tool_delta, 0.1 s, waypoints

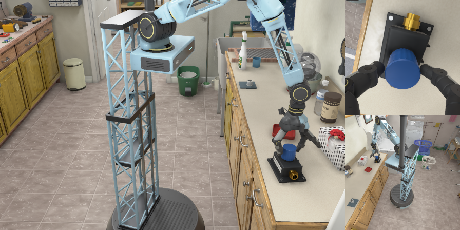R 486 849 1272, 0 100 1, 96 0 27, 61, tips 0 -44 176, 30 125 157, 0 40 178, -30 125 157. Base. Camera 962, -1 47 88, 100 2 0

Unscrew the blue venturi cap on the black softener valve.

R501500500500500499478t500506500i500501500m500494500r500501500 B500500500
